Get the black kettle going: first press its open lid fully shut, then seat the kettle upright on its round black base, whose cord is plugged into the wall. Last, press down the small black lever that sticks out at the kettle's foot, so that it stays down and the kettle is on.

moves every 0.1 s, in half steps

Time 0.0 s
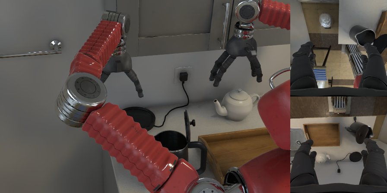C533 R573659527500600500402500478126t518426647i518574647m482574647r482426647e649614501 L477670518500600500598500522126t518574647i518426647m482426647r482574647e462624439

R501498498 L501498498
R500498496499502502500t500504500i500496500m500496500r500504500
R499502495495506504500t500507500i500493500m500493500r500507500
R495506490489514507500t500510500i500491500m500491500r500509500
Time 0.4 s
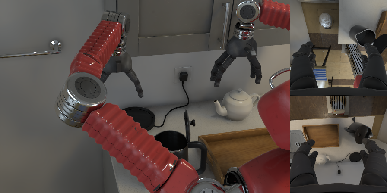C533 R572659527498600497402497481120t518432647i518568647m482568647r482432647e650614501 L477670519500600500598500522126t518574647i518426647m482426647r482574647e462624439

R490512485481522512500t500510500i500490500m500490500r500510500
R486518480475530515500t500508500i500490500m500490500r500510500
R486522477468534518500t500506500i500489500m500489500r500511500
R483526478466538521500t500505500i500489500m500489500r500511500e534532518
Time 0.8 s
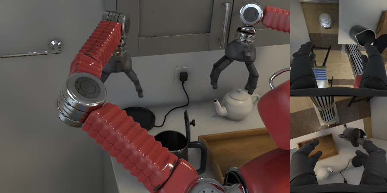C533 R569663523486597482401486502099t518442647i518557647m482557647r482443647e653619504 L477670519500600500598500522126t518574647i518426647m482426647r482574647e462624439

R479530480466540521500t500506500i500489500m500489500r500511500e537532516
R480530483467540520500t500507500i500489500m500489500r500511500
R479534485466540521500t500507500i500489500m500489500r500511500 L499496497
R477538488466540521500t500508500i500489500m500489500r500511500e544564524
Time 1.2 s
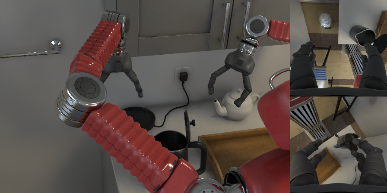C533 R563671518460585465412476541075t518451647i518542647m482542647r482458647e661627508 L477670518500600500598500522126t518574647i518426647m482426647r482574647e462624439

R478538494466538521500t500508500i500489500m500489500r500511500e542570523
R479542496466538521500t500509500i500489500m500489500r500511500e545572518
R479544499468540523500t500508500i500495500m500495500r500505500e546584516
R479548504468540523500t500509500i500495500m500495500r500505500e542580511
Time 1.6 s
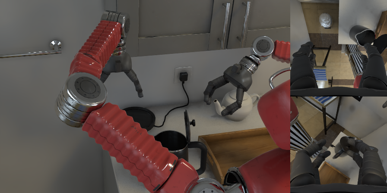C533 R557681518436566461433477571054t518462647i518531647m482531647r482469647e671644513 L477670519500600500598500522126t518574647i518426647m482426647r482574647e462624439

R481554507466540521500t500510500e538578507
R482558510467538520500t500505500e538586502
R483562513466540521500i500498499m500498499r500502499
R486558515469536521500t500502500i500500499m500500499r500500499
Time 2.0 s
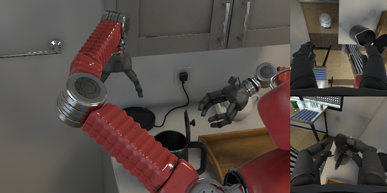C533 R553692521419548467456488589044t518468647i518529647m482529647r482471647e678661513 L477670519500600500598500522126t518574647i518426647m482426647r482574647e462624439

R492554514474532517500e527578491
R494542510481524512500i500501500m500501500r500499500e517566491
R496524507488516509500
R496512502
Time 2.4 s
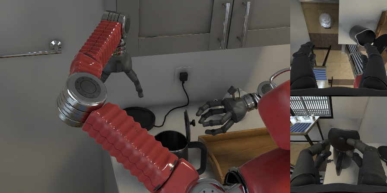C533 R551701524410535476474499597043t518470647i518529646m482529646r482471646e682675512 L477670519500600500598500522126t518574647i518426647m482426647r482574647e462624439

R500504500499502502500
R501498498
hold
R499496497500500500500
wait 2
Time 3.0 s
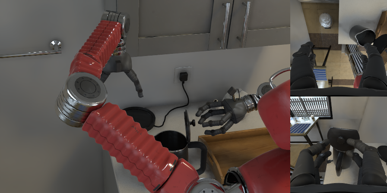C533 R551702524409534477475500597043t518470647i518529646m482529646r482471646e682676512 L477670519500600500598500522126t518574647i518426647m482426647r482574647e462624439

R500494496
hold
hold
R498498499
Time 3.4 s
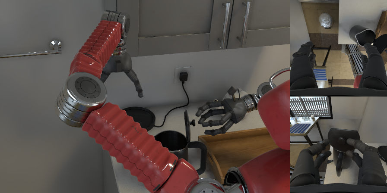C533 R551701524409534477475500597043t518470647i518529646m482529646r482471646e682675512 L477670519500600500598500522126t518574647i518426647m482426647r482574647e462624439

R489498498
R478500498501500498500
R456500499501500494500
R439498500502502492500
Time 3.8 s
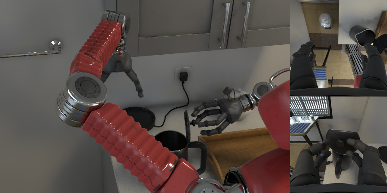C533 R546702524410536477475500597043t518470647i518529646m482529646r482471646e677674514 L478670519500600500598500522126t518574647i518426647m482426647r482574647e462624439

R432500501503502488500
R433504499505500484500e420446520
R434508497506500483500e423450514
R441514497505500484500e427468509
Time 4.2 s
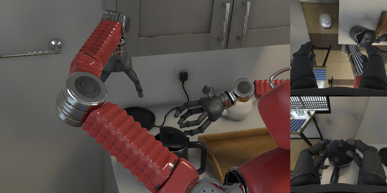C533 R531704524414546478475500597043t518470647i518529646m482529646r482471646e661665518 L477670519500600500598500522126t518574647i518426647m482426647r482574647e462624439

R448520497503500488500e436482506
R456518499502502492500e445486502
R472522497503502495500
R485520498
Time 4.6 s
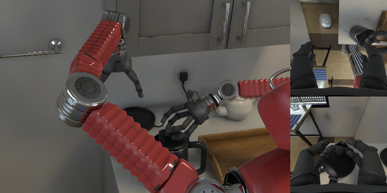C533 R522708524417552479476500597043t518470647i518529646m482529646r482471646e649663518 L477670519500600500598500522126t518574647i518426647m482426647r482574647e462624439

R495520497
R501520498500500500500
R501518498
R501516498
